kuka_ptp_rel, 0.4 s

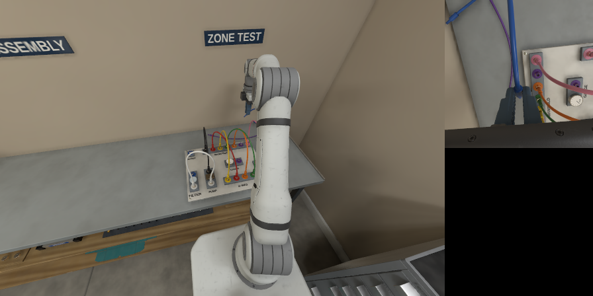R joints 15 36 70 -1 74 77, 670 -165 224, -1 -1 -100, -100 3 1, 10. Torso joints 462. Base. Head -13 46. Camera 2 132 675, 68 -16 -72, -22 -97 0

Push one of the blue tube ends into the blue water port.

PTP_REL {A1 -11.88, A2 5.37, A3 -6.72, A4 -11.87, A5 4.79, A6 24.51}
GRIP(0.3)
